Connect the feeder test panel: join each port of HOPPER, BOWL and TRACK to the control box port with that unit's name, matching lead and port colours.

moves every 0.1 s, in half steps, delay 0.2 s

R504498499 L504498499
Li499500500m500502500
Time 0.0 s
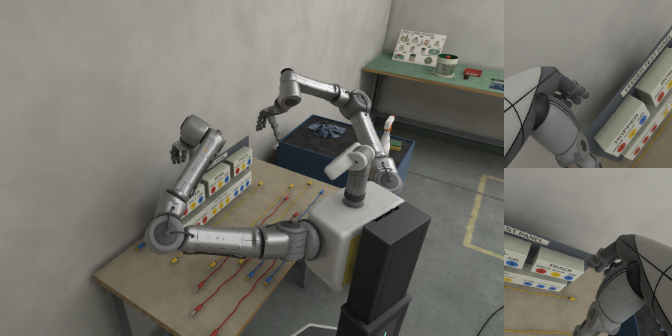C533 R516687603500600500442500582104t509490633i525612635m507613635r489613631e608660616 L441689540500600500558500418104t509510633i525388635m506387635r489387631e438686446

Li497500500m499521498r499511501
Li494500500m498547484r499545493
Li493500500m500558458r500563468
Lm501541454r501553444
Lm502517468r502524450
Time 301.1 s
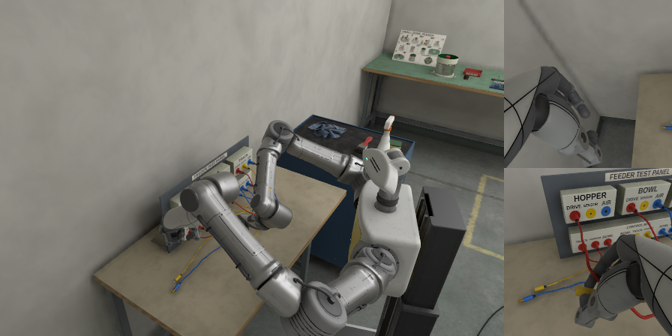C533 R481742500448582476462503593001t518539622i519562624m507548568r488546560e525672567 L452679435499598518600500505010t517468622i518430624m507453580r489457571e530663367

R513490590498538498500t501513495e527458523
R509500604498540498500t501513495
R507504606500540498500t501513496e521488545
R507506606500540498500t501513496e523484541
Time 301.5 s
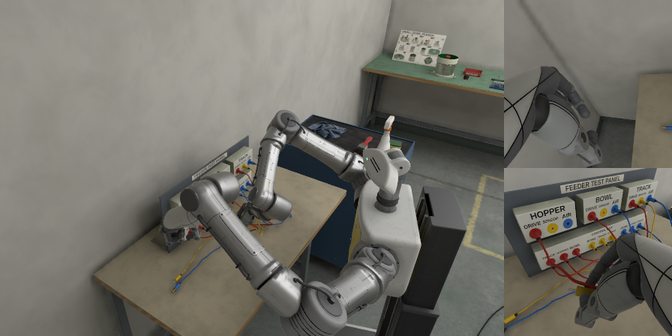C533 R485737515444582491489504599001t518539622i519562624m507548568r488546560e530661567 L452679436499598518600500505010t517468622i518430624m507453580r489457571e530663367

R507502606500540498500t501513495e523492547
R507502606498540498500t501513495e518506555
R507504606498540498500t501513495e518508553
R507504606500540498500t501511496i502489495e525492539
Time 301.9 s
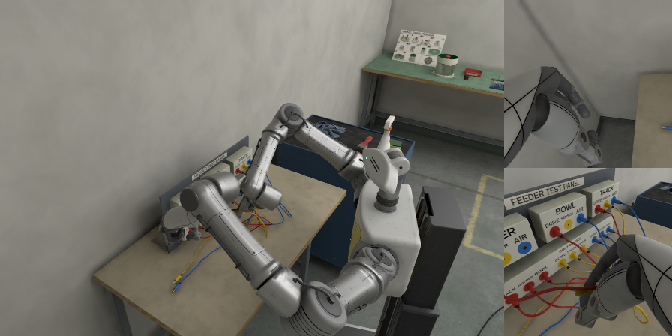C533 R486739538445583506518505598001t518539622i519562624m507548568r488546560e535659577 L452679435499598518600500505010t517468622i518430624m507453580r489457571e530663367

R507502604500538498500t501510497i502490496e525494535
R503500600500536498500t501509497i502491496e521506543
R499504594500532498500t501507498i502492497e515516542
R488508578500524500500t501506498i501493497e507518530
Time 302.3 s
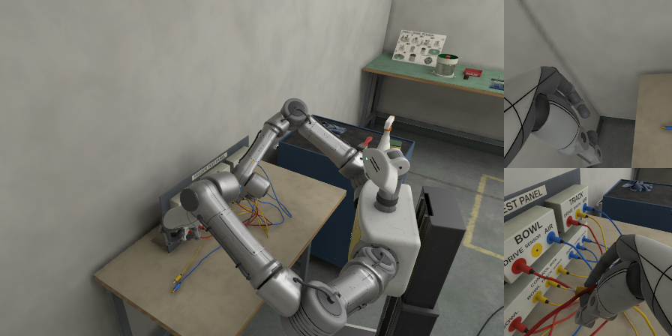C533 R487739561450584520545506589001t518538622i519563624m507548568r488546560e540658587 L452679436499598518600500505010t517468622i518430624m507453580r489457571e530663367

R476508559500516500500
R467510543t501507497
R463512533
R463510529t501507498
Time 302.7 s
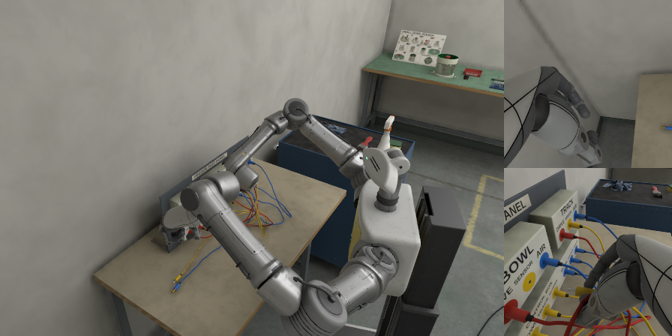C533 R483741577454585528559505581001t518538622i519563624m507548568r488546560e543661595 L452679436499598518600500505010t517468622i518430624m507453580r489457571e530663366

R465510527t501509498i502491496
R473506521t501510497i502490495
R484504514t501511496i502489494
R494500506t501510496i501490495
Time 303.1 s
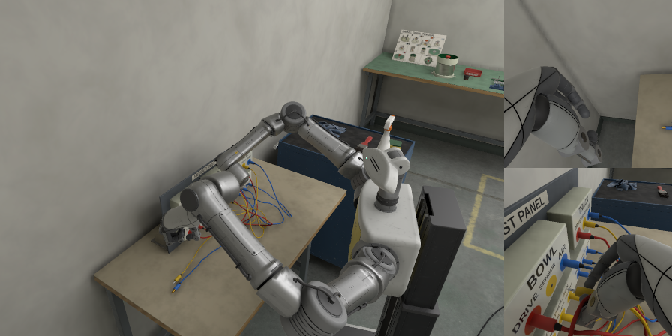C533 R474744583455585528559505581001t518538623i520563624m507548568r488546560e541665595 L452679436499598518600500505010t517468622i518430624m507453580r489457571e530663366

Rt500507498i500493497
Rt501507498
Rt501507498
Rt501507498
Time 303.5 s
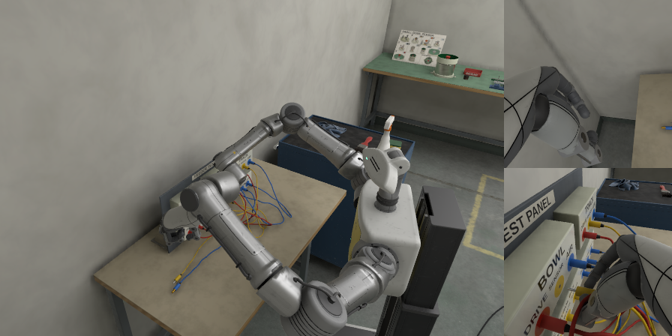C533 R473744583454584528559505581001t518538623i519563624m507548568r488546560e540666595 L452679436499598518600500505010t517468622i518430624m507453580r489457571e530663366

R502500504500500502500
R500500504502500504500
R498500506502498504500
R494498508504498504500
R494498510502500504500
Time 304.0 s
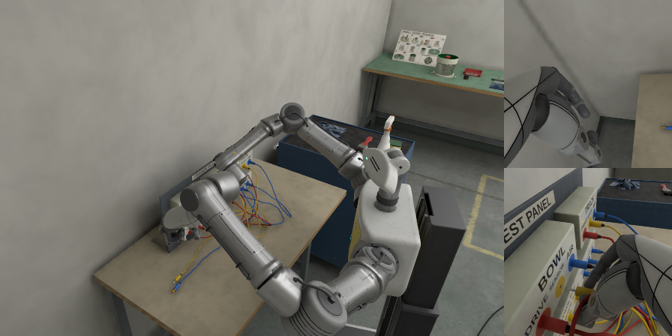C533 R472745584453583529558505581001t518538623i519563624m507548568r488546560e540666595 L452679436499598518600500505010t517468622i518430624m507453580r489457571e530663366

R494498508
R494500508500500502500
hold
R500498504
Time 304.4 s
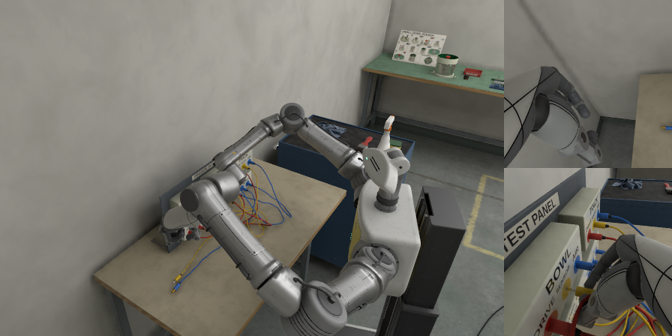C533 R470744585451582529558506581001t518538623i519563624m507548568r488546560e540666595 L452679436499598518600500505010t517468622i518430624m507453580r489457571e530663366

hold
hold
hold
R498498504t501511496i502489495m500500502r501500501
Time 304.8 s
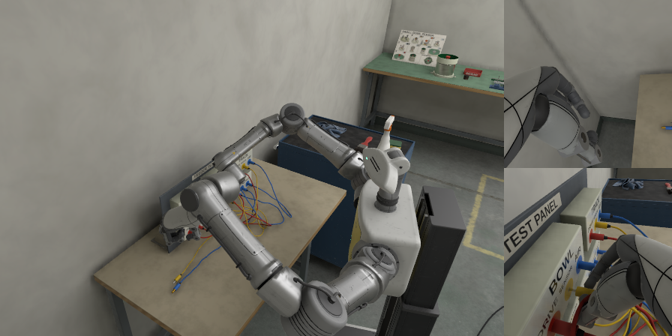C533 R470744586450582529558506581001t518538623i519563624m507548568r488546560e540666595 L452679436499598518600500505010t517468622i518430624m507453580r489457571e530663366

R494500508t502517493i504483491
R488502514t502521491i504480488m500500501
R483502518t503524489i505477486m500500499
R484502516t503527487i505475483r500500499
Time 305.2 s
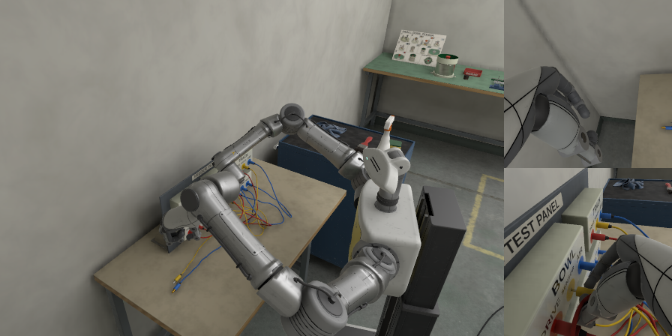C533 R469744586451582529558506581000t518538622i519562624m507548569r489546561e540666595 L452679435499598518600500505010t517468622i518430624m507453580r489457571e530663366

R484502516t504530485i506472481
R486504512t504533483i507470478
R490500510t505536480i508468475
R494500510t505536480
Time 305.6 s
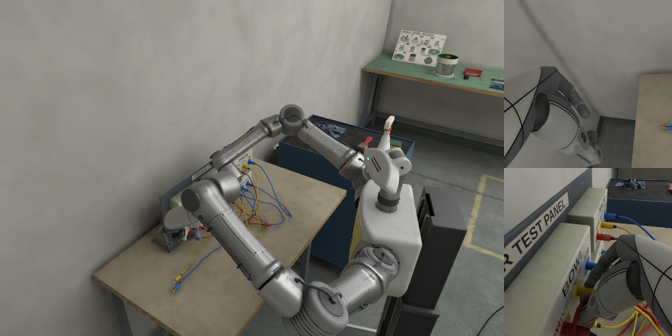C533 R467745588451582529558506581000t518539621i519561623m507548568r489546560e539668595 L453679435499598518600500505010t517468622i518430624m507453580r489457571e530663367

R496498508t505536480i508468476
R496498508500500500500t505536480
Rt505536480
Rt505536480
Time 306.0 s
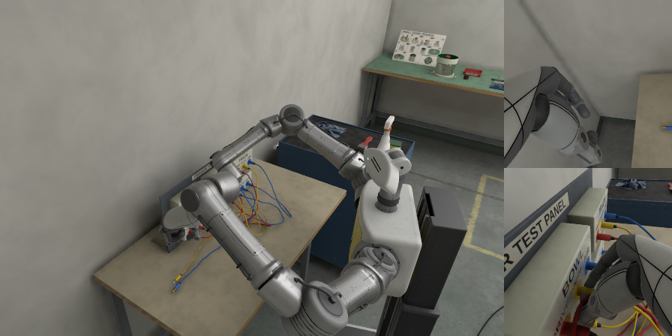C533 R467745588451582529558506582000t518539621i519562623m507548568r489546560e539668595 L452679435499598518600500505010t517468622i518430624m507453580r489457571e530663367

Rt505536480
R496500508t505535480
R500500506t503526487i505475484m500500502r500499502
R504498504t500508497i501493496m500498507r500498506
R506496502t499495500i499506500m500499508r500497508
R508490500t499493501i499509501r500498507
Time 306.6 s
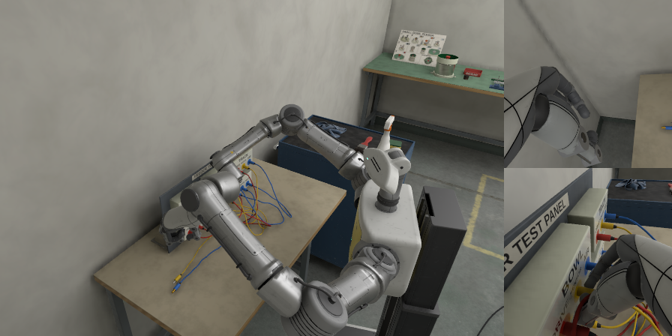C533 R467745588450582529557505582000t518539622i519561623m507548569r489545561e539667595 L452679435499598518600500505010t517468622i518430624m507453580r489457571e530663367

R516480492500498500500t499493500i499509501m500500503r500500505
R527474483500492500500t499494500i499504501m500500502
R541472471500484500500m500500504r500500502
R549474463500476500500i500499500
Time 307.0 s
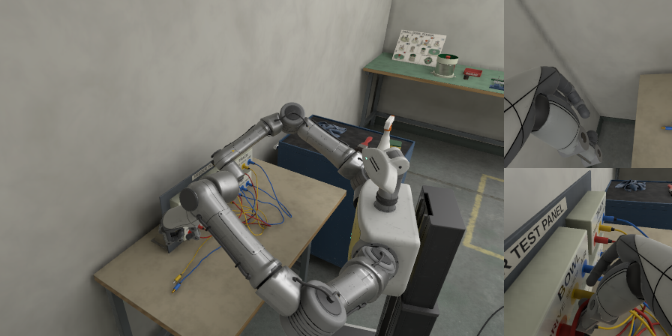C533 R469742587450582529556505582011t517531622i518570623m507547577r489543570e540666595 L452679436499598518600500505010t517468622i518430624m507453580r489457571e530663366

R551480455500470500500t500501500e530468509
R550486445500466500500i500499500e524470501
R538498433500464500500t500502500
R522508423500462500500t500502500
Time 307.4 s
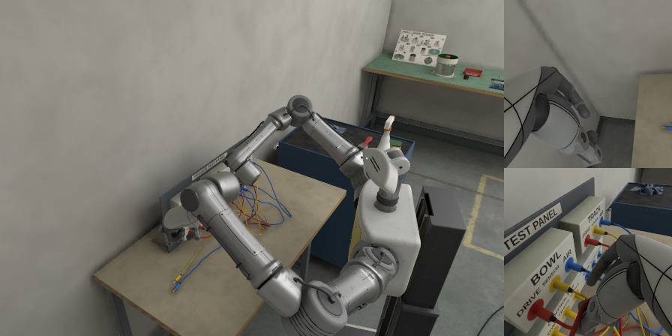C533 R478737577445581519540505592013t516530622i518570624m507547580r489543571e547659598 L452679436499598518600500505010t517468622i518430624m507453580r489457571e530663366

R510514414502462500500
R505518410502464500500
R503522406500464500500
R503522406500464500500
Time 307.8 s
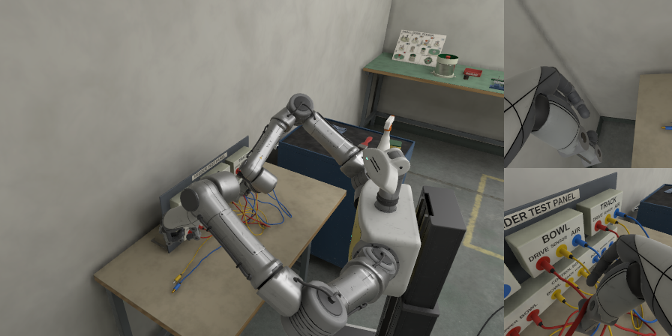C533 R482739559441581504513504599011t517532622i518570624m507547580r489543571e546656594 L452679436499598518600500505010t517468622i518430624m507453580r489457571e530663366

R503520406500464500500e469504453
R501520408500462502500e471504453
R501520412498464502500e473508457
R502518420498468500500
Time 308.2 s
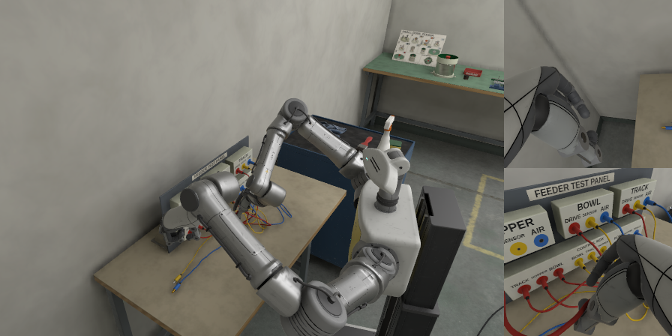C533 R482744538442581489486503599010t517532622i518570624m507547580r489543571e539657584 L452679436499598518600500505010t517468622i518430624m507453580r489457571e530663367

R502512440500476500500
R503506464500484500500
R502502484
hold
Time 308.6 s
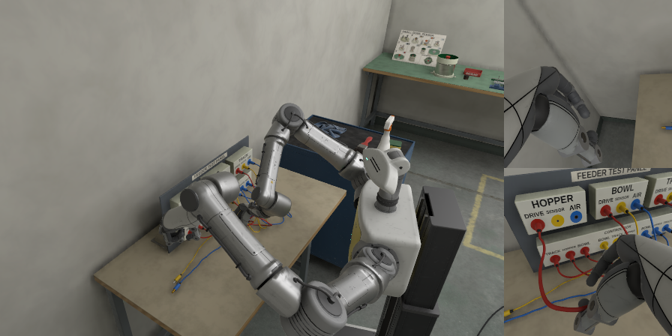C533 R482748522445581478466503594010t517532622i518570624m507547580r489543571e534658576 L452679435499598518600500505010t517468622i518430624m507453580r489457571e530663367

hold
hold
hold
hold
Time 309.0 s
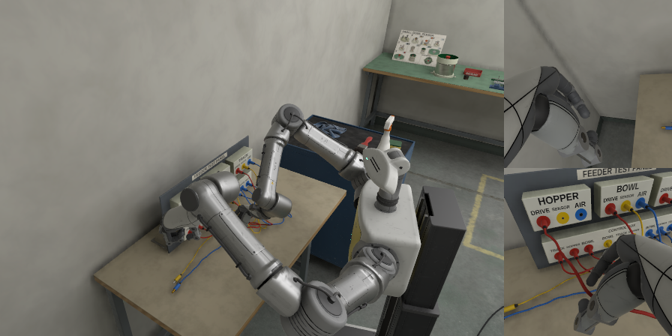C533 R482748521446581477464503593010t517532622i518570624m507547580r489543571e534658575 L452679436499598518600500505010t517468622i518430624m507453580r489457571e530663367

hold
hold
R502498504t500499500i500501500
Rt499496500i499504500
R500498506t499492500i499507500
